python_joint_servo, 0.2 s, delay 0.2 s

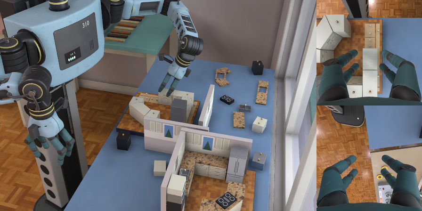R joints 84 96 -72 133 99 -98 28, 326 -350 227, 0 0 -100, 99 16 0, 56, tips 19 -36 131, 19 36 131, -19 36 131, -19 -36 131. L joints 72 72 -88 118 -79 91 151, 315 260 99, -40 -13 -91, -28 96 -1, 50, tips 19 33 130, 19 -33 131, -19 -33 131, -19 33 131. Torso joints 703. Base. Camera 950 -786 894, -44 68 -59, 84 54 0
right.servo_j([1.469, 1.675, -1.262, 2.318, 1.722, -1.713, 0.491])
right.gripper.move(0.056)
right.move_thumb(0.019, -0.036, 0.131)
right.move_index(0.019, 0.036, 0.131)
right.move_middle(-0.019, 0.036, 0.131)
right.move_ring(-0.019, -0.036, 0.131)
left.servo_j([1.262, 1.252, -1.528, 2.055, -1.383, 1.588, 2.643])
left.gripper.move(0.050)
left.move_thumb(0.019, 0.033, 0.130)
left.move_index(0.019, -0.033, 0.131)
left.move_middle(-0.019, -0.033, 0.131)
left.move_ring(-0.019, 0.033, 0.131)
torso.move(0.703)
base.move(0.000, 0.000, 0.000)

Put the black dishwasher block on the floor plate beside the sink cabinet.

right.servo_j([1.470, 1.674, -1.261, 2.317, 1.723, -1.714, 0.491])
right.move_ring(-0.019, -0.037, 0.131)
left.servo_j([1.447, 0.966, -1.497, 2.168, -1.442, 1.664, 2.683])
left.gripper.move(0.051)
left.move_thumb(0.019, 0.033, 0.131)
left.move_ring(-0.019, 0.034, 0.131)
